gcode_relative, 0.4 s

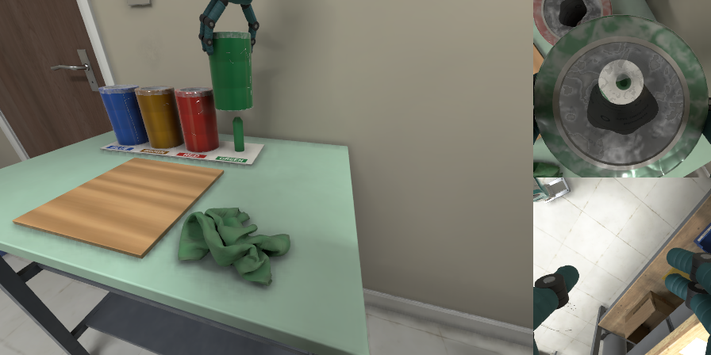R 396 -332 258, 0 0 -100, 93 -38 0, 70, tips 0 -44 146, 12 43 146, -12 43 147. L 536 570 282, 3 33 -94, 100 -10 0, 98, tips 0 58 146, 12 -57 147, -12 -57 147. Base. Head 46 30. Camera 172 65 267, 60 62 -50, 72 -70 0

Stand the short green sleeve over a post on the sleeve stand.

T1 G91 G1 X0.0 Y0.0 Z0.0 A0.0 B0.0 C0.0 S69.7
T2 G91 G1 X3.4 Y-3.8 Z-23.3 A0.0 B0.0 C0.0 S82.9
